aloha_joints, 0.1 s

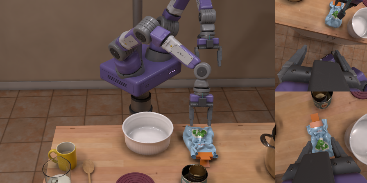R joints 4 43 5 79 -53 53 76, 604 -280 129, 26 -30 -92, -74 -67 1, 65. L joints -23 19 7 109 -22 38 -2, 451 -20 252, 34 -29 -90, -68 -73 -2, 94. Torso joints 277. Camera 1342 -1452 1159, -58 61 -54, 73 69 0
[-0.394, 0.326, 0.124, 1.904, -0.386, 0.662, -0.029, 1.00, 0.071, 0.746, 0.083, 1.378, -0.930, 0.921, 1.324, 0.69, 0.277]

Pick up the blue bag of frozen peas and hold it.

[-0.394, 0.327, 0.124, 1.903, -0.385, 0.662, -0.029, 1.00, 0.165, 0.865, 0.146, 1.185, -0.823, 0.974, 1.119, 0.99, 0.277]
